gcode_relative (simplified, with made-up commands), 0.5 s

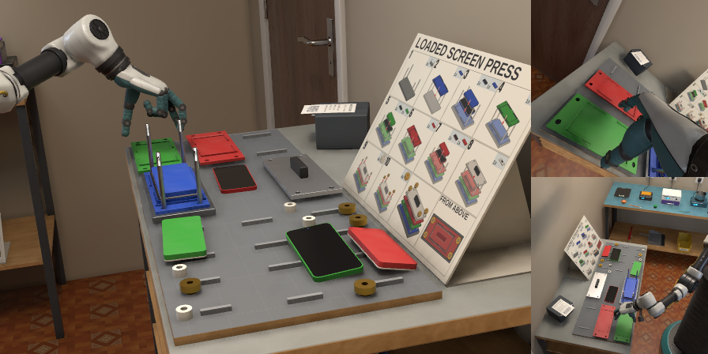R 614 -266 940, -1 0 -100, 64 -77 -1, 96, tips 15 -9 124, 24 103 125, 6 102 125, -10 40 66, -22 39 59. Base. Camera -636 -1174 1327, 84 44 -32, 44 -89 -7

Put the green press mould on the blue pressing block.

G91 G1 X0.3 Y-0.2 Z-12.5
